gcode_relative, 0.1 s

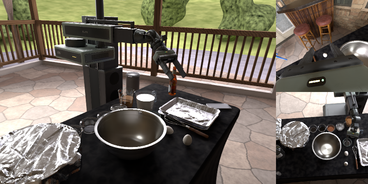R 51 827 331, 24 78 -58, 95 -30 -1, 67. Camera 805 1202 587, -72 -58 -39, -64 77 3

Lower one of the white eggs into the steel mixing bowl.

G91 G1 X-0.2 Y0.1 Z-10.0
